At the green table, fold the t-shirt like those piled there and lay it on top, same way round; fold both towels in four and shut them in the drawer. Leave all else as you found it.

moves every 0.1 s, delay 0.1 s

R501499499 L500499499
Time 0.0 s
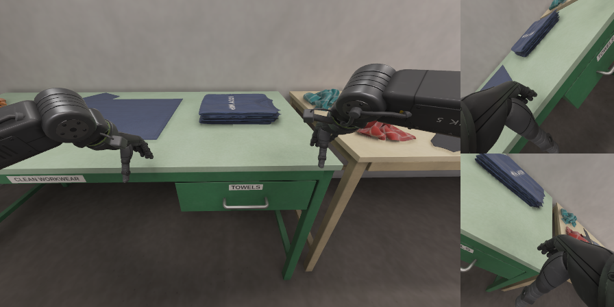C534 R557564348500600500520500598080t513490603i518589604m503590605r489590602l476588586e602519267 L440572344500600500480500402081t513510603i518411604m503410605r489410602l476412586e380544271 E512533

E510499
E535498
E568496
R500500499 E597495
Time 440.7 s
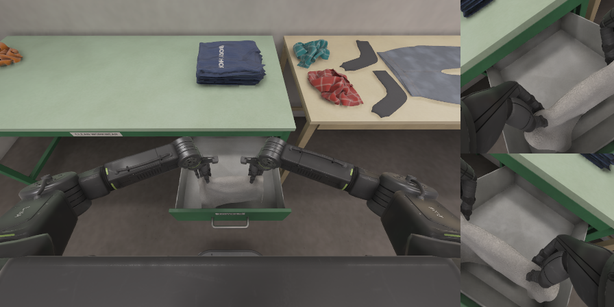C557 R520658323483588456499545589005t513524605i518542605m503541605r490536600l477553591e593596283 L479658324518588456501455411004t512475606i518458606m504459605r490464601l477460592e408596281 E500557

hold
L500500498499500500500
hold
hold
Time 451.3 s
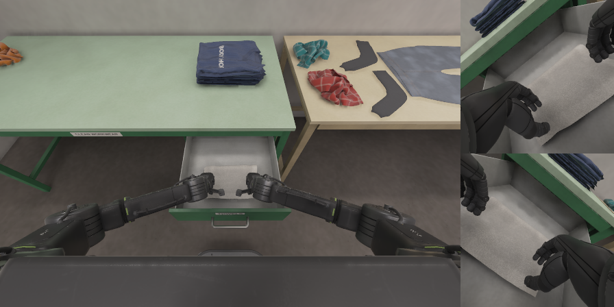C557 R520681323490599490499510599030t513518605i517560605m503560605r489561603l477563592e588609270 L481681323511599490501490401030t513482605i517439606m503440605r490439602l477437592e414609269 E500557

hold
hold
R500506500501500500500 L500505499501500500500
R500512500502500500500 L500511499
R500517499 L500516499502500500500
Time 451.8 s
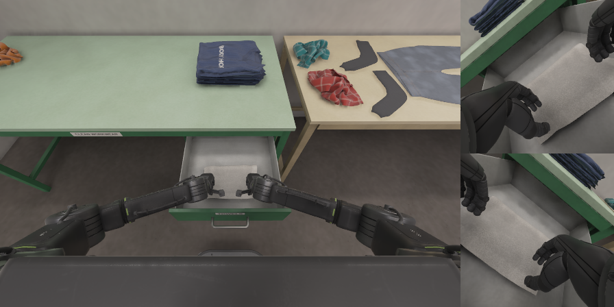C557 R520681323490599489499510599030t513518605i517560605m503560605r489561603l477563592e588609270 L481682323511599490501490401030t513482605i517439606m503440605r490439602l477437592e414609269 E500557

R500517498502500500500e493504498 L500518499502500500500
R500517498502500500500e493504499 L501517499503500500500
R500515498503500500500 L500515499
R500512499503500500500 L500512499503500500500
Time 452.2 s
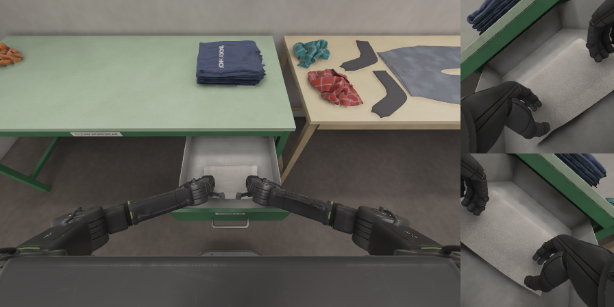C557 R520687323490599491499509600030t513518605i517560605m503560605r489561603l477563592e586611269 L481687323511599492501492400030t513482605i517439606m503440605r490439602l477437592e416611268 E500557

R500508499503500500500 L500508499503500500500
R500505501503500500500 L500505500503500500500
R500502503503500500500 L500503502503500500500
R500501506503500500500 L500501506503500500500
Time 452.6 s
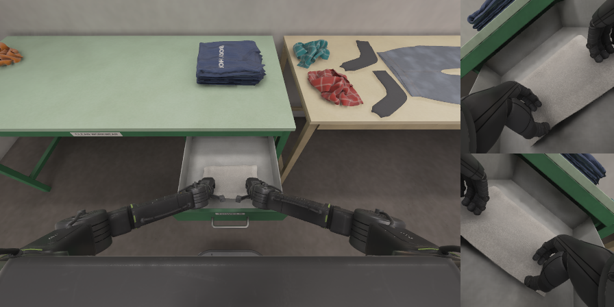C557 R520690323490599494499506600030t513518605i517560605m503560605r489561603l477563592e584612268 L481690323511599495501495400030t513482605i517439605m503440605r490439602l477437592e418612266 E500557

R500500510503500500500 L500501509
R500500514503500500500 L500500514503500500500i501500500
R500500518503500500500 L500500518503500500500
R500499522503500500500 L500500522503500500500e508497512
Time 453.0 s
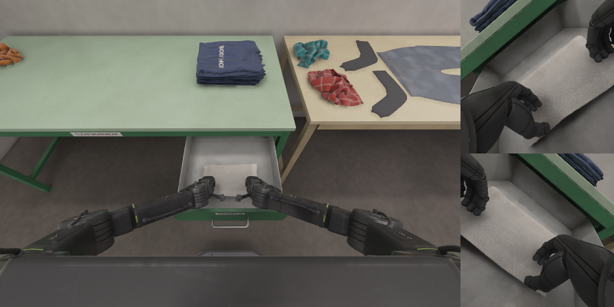C557 R520691326490599497499502600030t513518605i517560605m503560605r489561603l477563592e583612268 L481691326510599497501497400030t513482605i517439605m503440605r490439602l477437592e419613267 E500557

R500499525503500500500 L500499525503500500500
R500499528503500500500 L500499529503500500500i499500500
R500500531503500500500 L500499532503500500500m500499501
R500499535503500500500 L500499535503500500500
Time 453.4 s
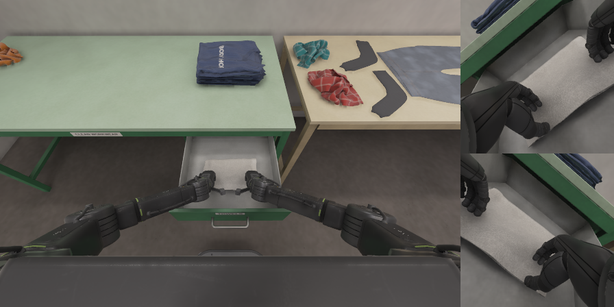C557 R520691333490599500499500600030t513518605i517560605m503560605r489561603l477563592e580612271 L481691333510599500501500400030t513482605i518440605m503440605r490439602l477437592e421612270 E500557

R500499537503500500500e482494521 L500500537503500500500
R500499540503500500500 L500499540503500500500
R500499542503500500500 L500499542503500500500m500499500
R500499544503500500500 L500499544503500500500
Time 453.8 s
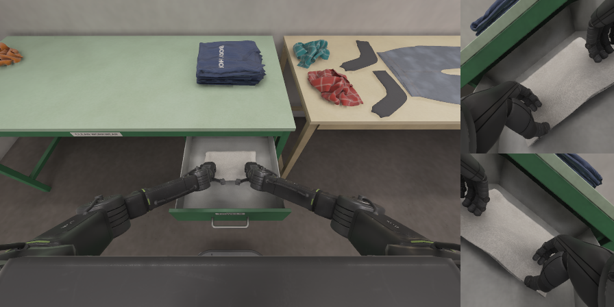C557 R520691345490599503499497600030t513518605i517560605m503560605r489561603l477563592e575611277 L481691345510599503500503400030t513482605i517439605m503440606r490439602l477437592e427611276 E500557

R500498543503500500500 L500498543503500500500
R500498532 L500498532
hold
hold
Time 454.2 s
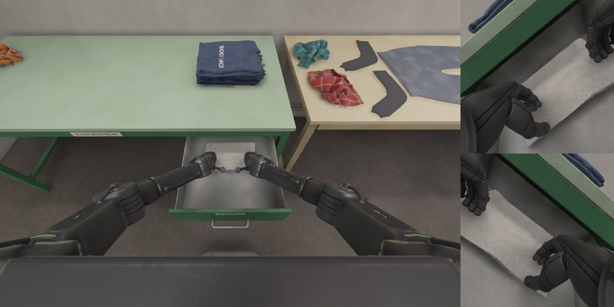C557 R520691358490599506499494600030t513518605i517560605m503560605r489561603l477563592e566608283 L481691358511599506500506400031t513482605i517439605m503439605r490439602l477437592e435609282 E500557

hold
R500499500 L499499500501500500500
hold
hold
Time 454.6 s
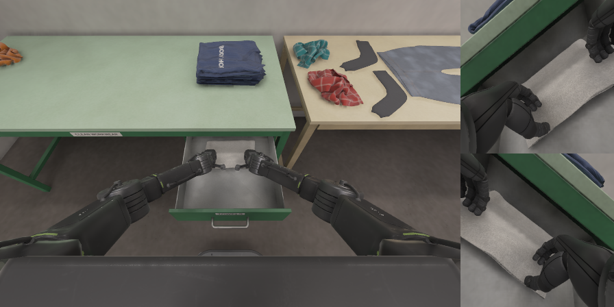C557 R520691360490599506499493600030t513518605i517560605m503560605r489561603l477563592e565608284 L481691360511599507500506400031t513482605i517439605m503439605r490439602l477437592e437608283 E500557

Lm500500499
R500498499 L500498498m500500499
R500491498501500500500 L500491497501500500500m500501500e492497502
R500484496502500500500 L500484496502500500500m500500501
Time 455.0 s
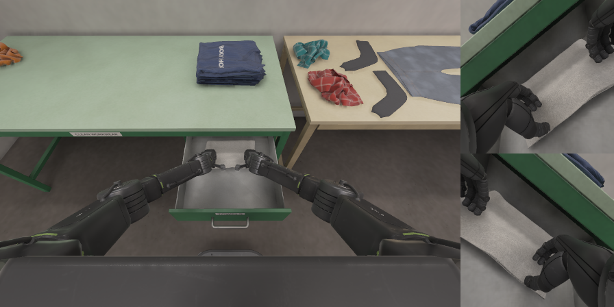C557 R520691360490599506499493600030t513518605i517560605m503560605r489561603l477563592e565608284 L480691360511599507500507400031t513482605i517439605m503439605r490439602l477437592e437608283 E500557

R500479494503500500500 L500479494503500500500
R501478491504500500500 L500478492503500500500
R500479488504500501500e522499493 L500479488504500500500
R500480485504500501500 L500481485504500499500
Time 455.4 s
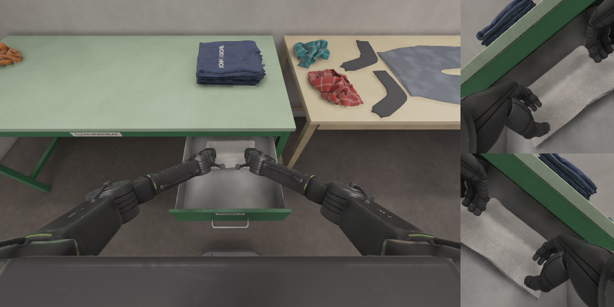C557 R520685358490599510499490600030t513518605i517560605m503560605r489561603l477563592e570608283 L480685358510599510500510400031t513482605i517439605m503439606r490439602l477437592e431608282 E500557

R500482481505500502500 L500482481505500498500
R500483477505500502500 L500483477505500498500
R500485471505500502500 L500485471505500498500
R501486467505500502500 L499486467505500498500
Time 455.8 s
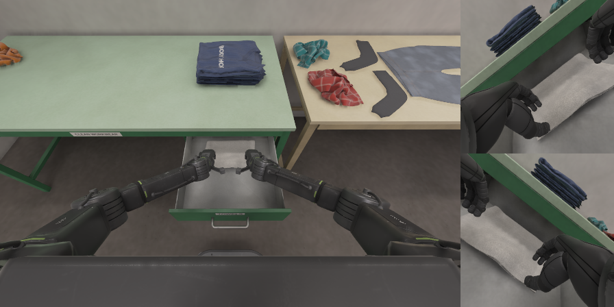C557 R520679353488598515499485599030t513518605i517560605m503560605r489561603l477563592e577608279 L480679353512598515501515401031t513482605i517439605m503439606r490439602l477437592e424608278 E500557

R501488463505500501500 L500488463504500498500e478504478
R500490462504500501500e520504477 L500490462504500498500e480503478
R500493471503500501500e514502484 L500494471503501499500
L500497482
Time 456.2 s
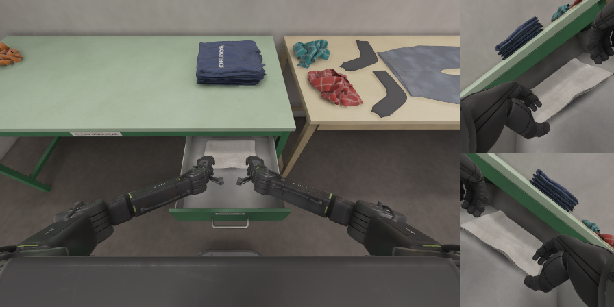C557 R520675342487597519499480598030t513518605i517560605m503560605r489561603l477563592e584610272 L480675342514597520501520402031t513482605i517439605m503439606r490439602l477437592e417610271 E500557

R500499492 L500499492
hold
hold
L500499499
